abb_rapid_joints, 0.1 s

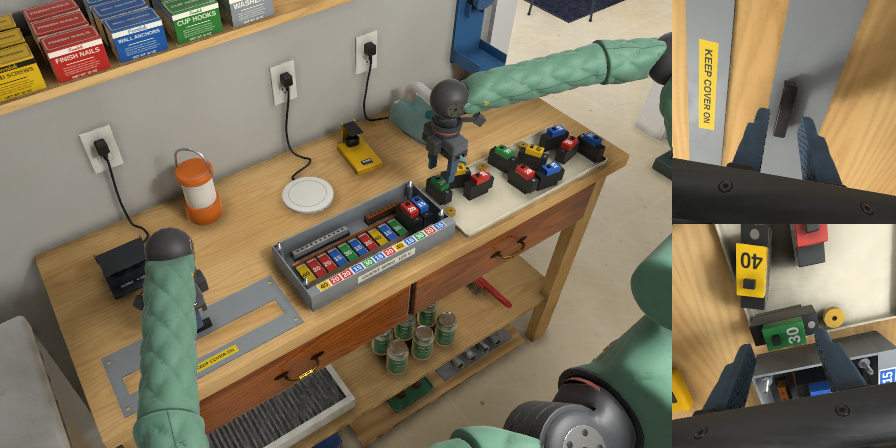R joints 118 37 -108 107 -70 83 -22, 723 -95 98, 0 0 -100, -100 3 0, 56. L joints 126 73 -123 100 -80 90 -68, 714 587 54, 0 0 -100, 100 -4 0, 28. Torso joints 512. Base. Camera -67 719 1066, 59 -37 -72, -56 -83 -3
T_ROB_R: MoveAbsJ [117.5,36.7,-108.2,107.4,-69.7,82.7,-22.1], vmax, fine, tool0;
T_ROB_R: g_MoveTo 56.1;
T_ROB_L: MoveAbsJ [126.3,73.2,-122.5,99.7,-80.1,90.4,-68.4], vmax, fine, tool0;
T_ROB_L: g_MoveTo 27.9;
Set_torso [512.1];
Set_base [0.0,0.0,0.0];

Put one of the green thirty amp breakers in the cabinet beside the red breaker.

T_ROB_R: MoveAbsJ [116.6,36.8,-108.5,107.9,-70.7,81.8,-21.7], vmax, fine, tool0;
